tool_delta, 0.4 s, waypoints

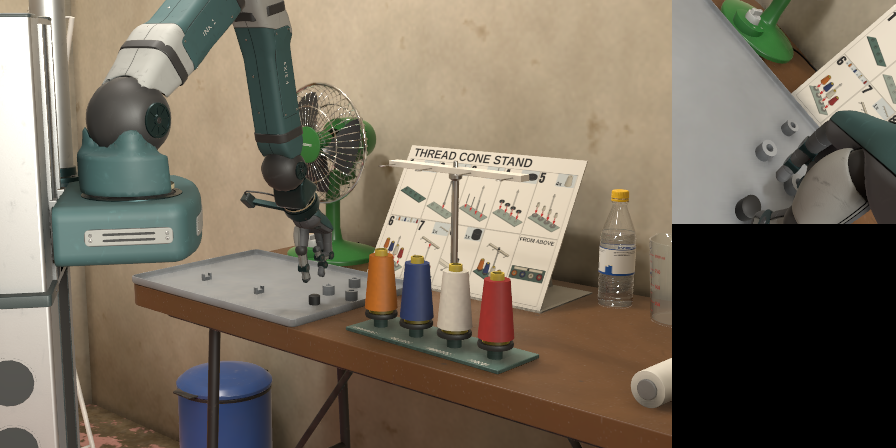R -43 428 1772, 0 100 0, 54 0 84, 20, tips 15 22 125, 15 71 126, 6 43 74. Base. Camera 1233, 0 19 98, 100 0 0

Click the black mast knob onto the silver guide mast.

R500500544500500500501t500499500i500500500m500500500 B500500500
